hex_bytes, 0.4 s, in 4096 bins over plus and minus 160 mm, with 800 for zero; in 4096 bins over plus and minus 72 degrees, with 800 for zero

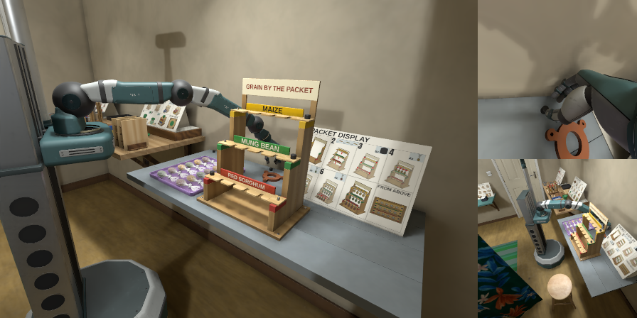R 185 393 1120, -3 99 17, 98 -1 20, 26, tips 15 28 124, 24 68 125, 6 69 125. Base. Camera 446, 1 33 95, 100 -4 0

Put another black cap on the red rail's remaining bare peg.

7ED80B9997FC80C801D608028308047FF7BB7FF8007C8805800800800
